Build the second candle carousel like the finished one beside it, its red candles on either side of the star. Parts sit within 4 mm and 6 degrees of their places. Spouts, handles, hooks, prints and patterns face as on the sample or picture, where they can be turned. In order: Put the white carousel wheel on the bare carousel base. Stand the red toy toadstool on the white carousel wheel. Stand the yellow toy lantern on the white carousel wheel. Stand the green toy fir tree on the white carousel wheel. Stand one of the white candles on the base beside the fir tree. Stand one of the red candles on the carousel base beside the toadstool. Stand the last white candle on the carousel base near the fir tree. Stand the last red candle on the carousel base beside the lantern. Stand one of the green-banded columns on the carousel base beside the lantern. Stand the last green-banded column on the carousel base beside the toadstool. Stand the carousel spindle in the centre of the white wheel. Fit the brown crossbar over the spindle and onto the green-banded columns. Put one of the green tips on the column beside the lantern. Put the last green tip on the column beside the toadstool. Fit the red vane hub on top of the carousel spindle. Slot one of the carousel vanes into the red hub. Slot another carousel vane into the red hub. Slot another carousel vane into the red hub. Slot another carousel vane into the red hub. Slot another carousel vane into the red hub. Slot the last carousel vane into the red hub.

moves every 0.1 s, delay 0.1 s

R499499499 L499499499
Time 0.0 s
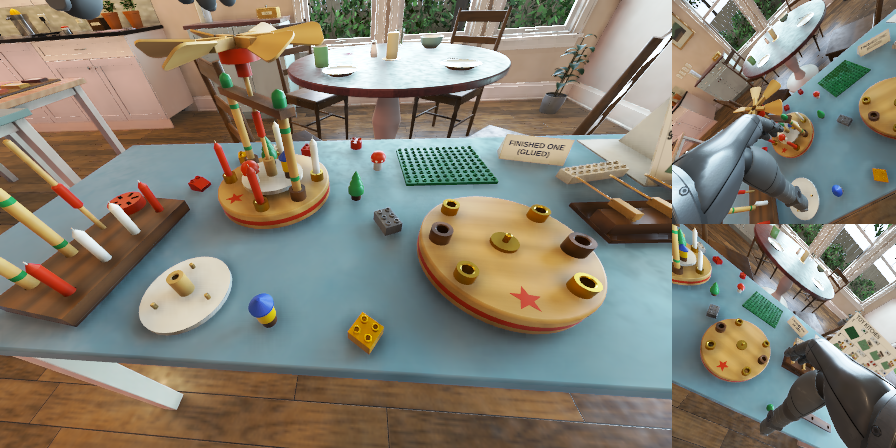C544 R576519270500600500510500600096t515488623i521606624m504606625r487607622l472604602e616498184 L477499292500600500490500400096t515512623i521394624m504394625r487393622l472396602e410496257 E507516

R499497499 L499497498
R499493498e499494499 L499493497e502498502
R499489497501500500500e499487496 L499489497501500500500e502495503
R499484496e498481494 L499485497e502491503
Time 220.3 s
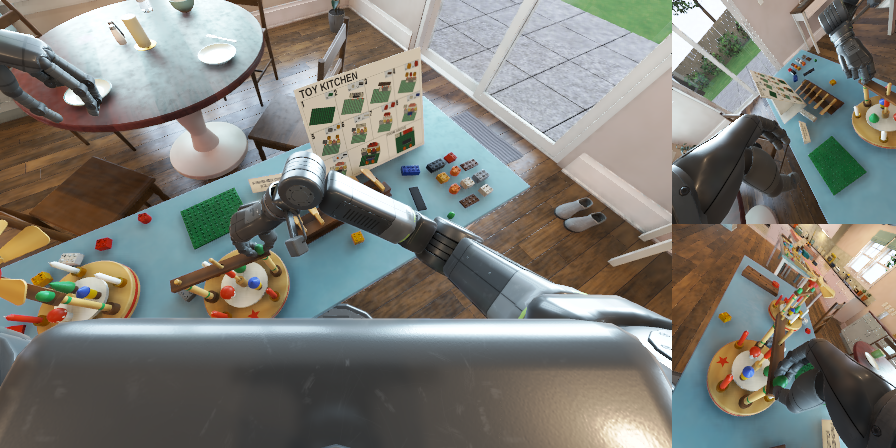C563 R458623295492600496402492484010t515534624i524558625m506559625r490543556l478542551e555609291 L383571339500600500410500457044t515483624i524424625m506424626r490460566l479461560e368551261 E500562

R501498499t500499500i500501500m500501500
R501497499t500499499i500502500m500502500
R501492499t500499499i500502500m500503500
R501486499t501506499i499497499m501497499r500498510l501497509
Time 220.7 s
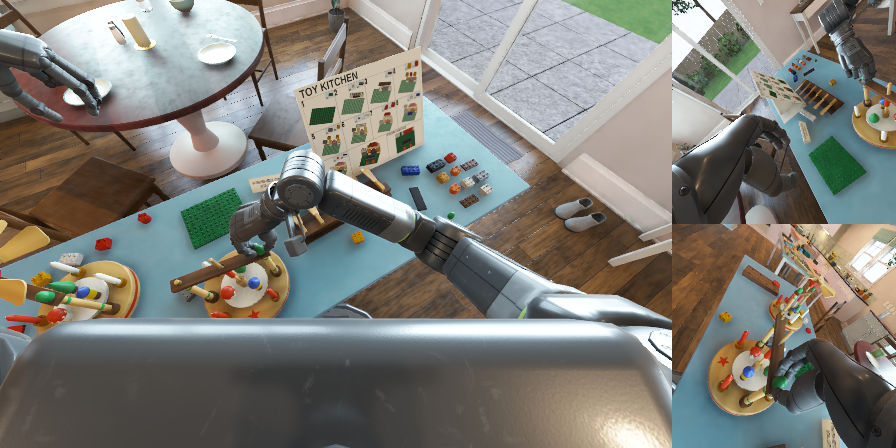C563 R458622295493600495402492484015t515531624i525560626m506561626r490543556l478542551e554608291 L383571339500600500410500457044t515483624i524424625m506424626r490460566l479461560e368551261 E500562

R502486500t502517496i498491498m500491497r500498508l501498507
R502491500t503525491i497487495m500487494r500500503l501499503
R502496500t503523490i498488495m499489494r500500497l501500498
Ri498491496r500500497l501500498
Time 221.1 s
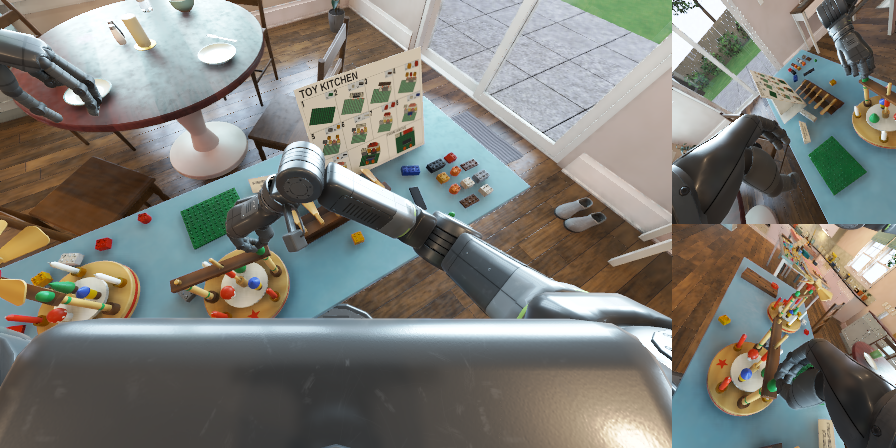C563 R458618295493600496402492484000t516545620i523553623m506552622r490541562l479540556e554607292 L383571339500600500410500457044t515483624i524424625m506424626r490460566l479461560e368551261 E500562

R502500500t499492504i501503502m500504504r500499504l500500504
R501502500t500497501i499500500m501502502r500500504l500500503
R501504499t499492504i500502501m501504503r500500504l500500503
R502505499t500502500i500498500m500499500r500500501
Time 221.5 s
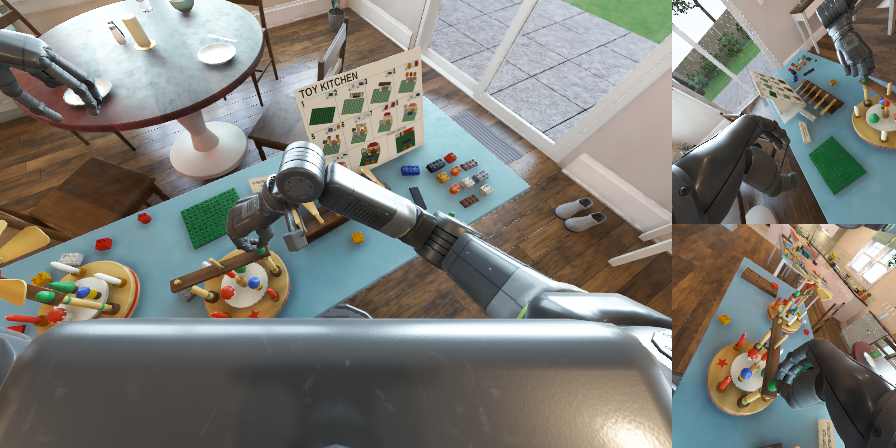C563 R458618295493600495402492484000t516543622i523554624m506553624r490540565l479539558e554607292 L383571339500600500410500457044t515483624i524424625m506424626r490460566l479461560e368551261 E500562

R503507499t500506498i500497499m500498499r500500498l500500498
R503510500r500500497
R503513500t500507498m500497499r500500497
R503513500t500508497i498494498r500500497l501500498
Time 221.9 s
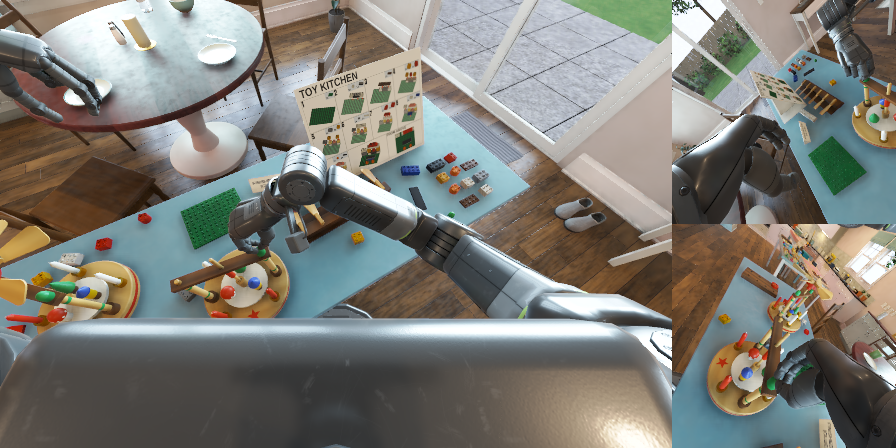C563 R458620295492600496402491484000t516543622i524556625m506553623r490540563l479539557e554608292 L383571339500600500410500457044t515483624i524424625m506424626r490460566l479461560e368551262 E500562

R503513500t500508497m500497499r500500497l501501498
R503514500t500503499i499495498m500500501l500501498
Rt500501500i499496499m500501501r500501498
Rr500501499
R502509499r500501500
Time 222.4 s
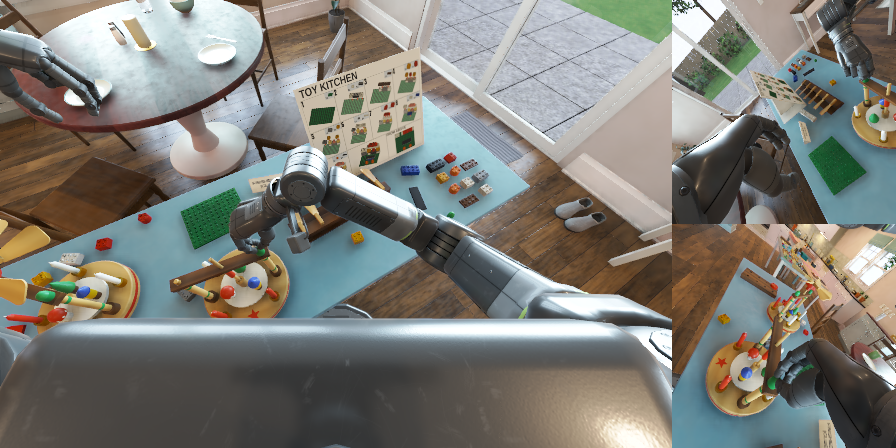C563 R458620296491599496402490484000t516543622i524557625m506551623r490541559l479540554e555608292 L383571339500600500410500457044t515483624i524424625m506424626r490460566l479461560e368551262 E500562

R501504499
R500500499
R500498499r500500501
R501496499t500498501i500499500m500504501r500500502l500500501
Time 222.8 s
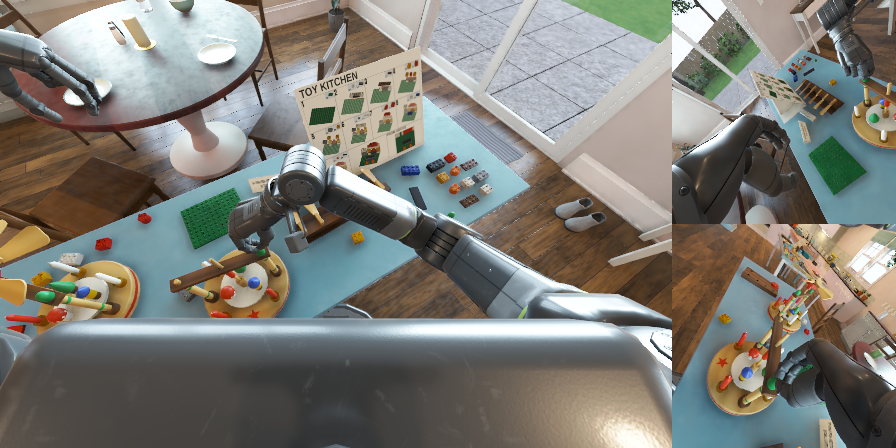C563 R458620295493600495402492484000t516543623i524556625m506552624r490541560l479540554e554607292 L383571339500600500410500457044t515483624i524424625m506424626r490460566l479461560e368551261 E500562

R501494499t499491501i500505500m500509501l500499504
R501494499t499487501i500509500m500512501r500500502
Rt500489501i500509500r500500502l501499504
Rr500500502l500500502
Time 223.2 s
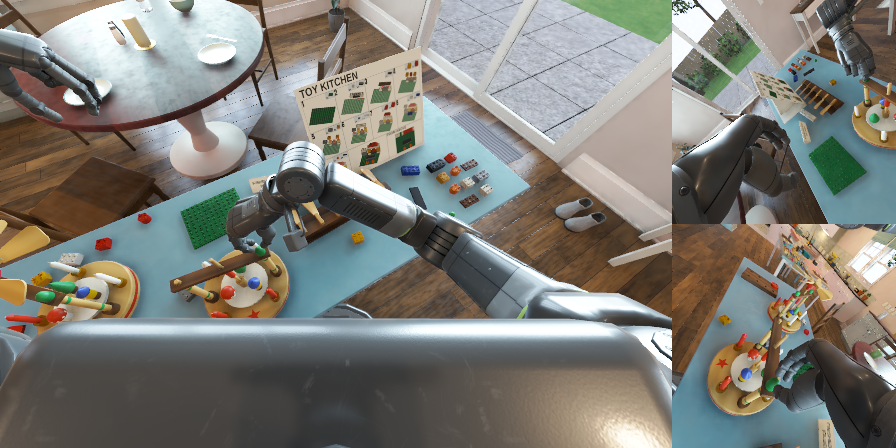C563 R458618295493600495402492484014t515533624i524562625m506562625r490541562l478539558e554607292 L383571339500600500410500457044t515483624i524424625m506424626r490460566l479461560e368551261 E500562

Rr500500502l500500501
Rt500499500r500500502
hold
Rr500499501
hold
R502498499t500496500i500503500m500504500
R504490500t500493500i500506500m500507500
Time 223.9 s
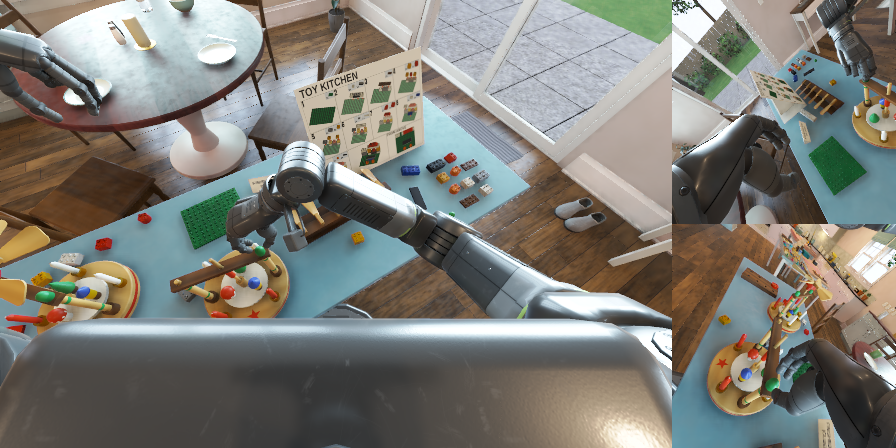C563 R458618295493600495402492484022t515529624i524565625m506565625r490540566l478539559e554607292 L383571339500600500410500457044t515483624i524424625m506424626r490460566l479461560e368551261 E500562

R509483502500502500500
R523481508500504500500
R538485513500505499500
R549490517500506499500
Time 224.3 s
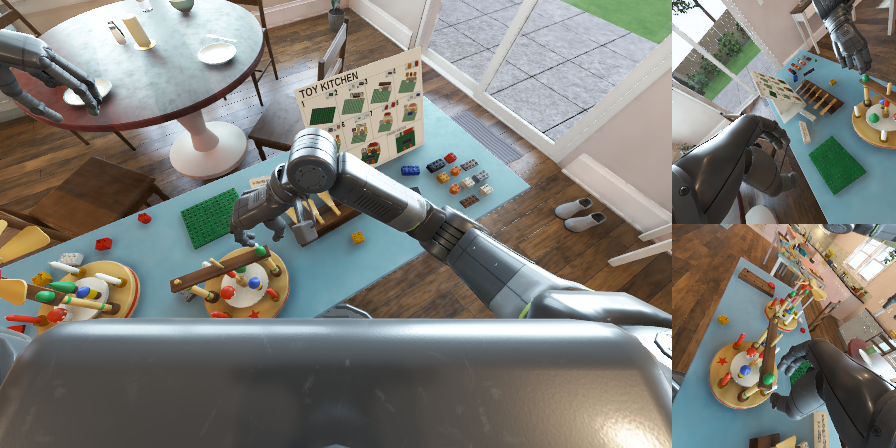C563 R465612297493600496401492488034t515522624i524571625m506572625r490540566l478539559e557605294 L383572339500600500410500457044t515483624i524424625m506424626r490460566l479461560e368551261 E500562

R553495518501507499500
R554499518501507499500
R553501518500506499500e543500486
R553503518500506499500
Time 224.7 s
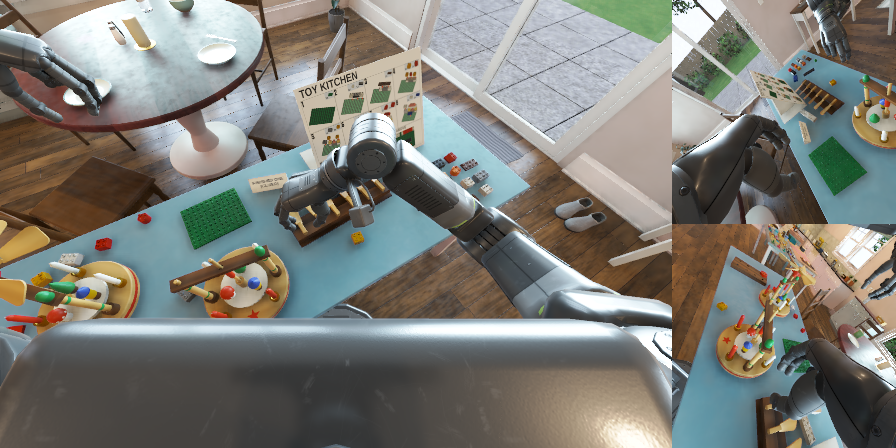C563 R486610305494600498400494498034t515522624i524571625m506572625r490540566l478539559e574604292 L383571339500600500410500457044t515483624i524424625m506424626r490460566l479461560e368551261 E500562

R553506518500507499500
R553507519500507499500
R553508519500507499500
R553509519500507499500
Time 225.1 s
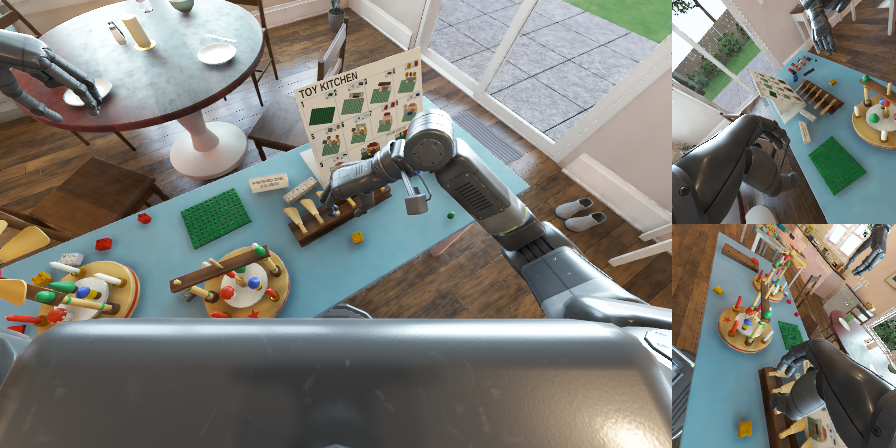C563 R508613314494600498400494507034t515522624i524571625m506572625r490540566l478539559e593603284 L383572339500600500410500457044t515483624i524424625m506424626r490460566l479461560e368551261 E500562

R553510518501507499500
R553511518501507499500
R552512518500507499500
R552513519500507499500
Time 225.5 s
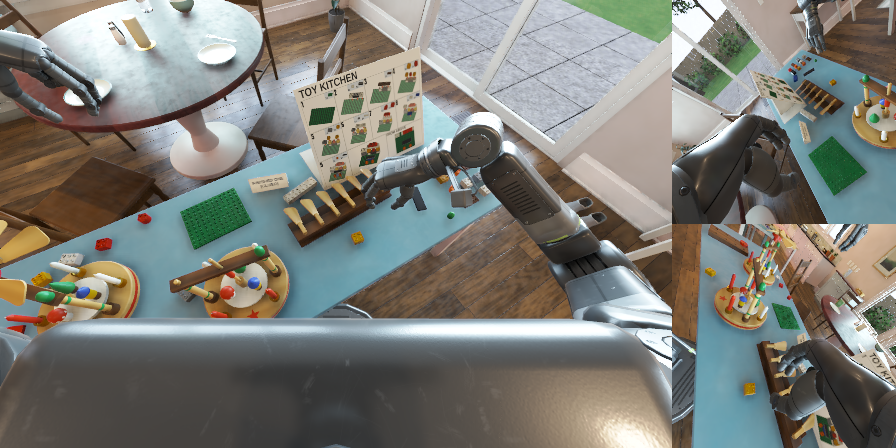C563 R530618322495600499402495518034t515522624i524571625m506572625r490540566l478539559e608599274 L383571339500600500410500457044t515483624i524424625m506424626r490460566l479461560e367551261 E500562

R552515519500506499500
R551516518500507499500
R551518518500507499500
R551519517501507499500
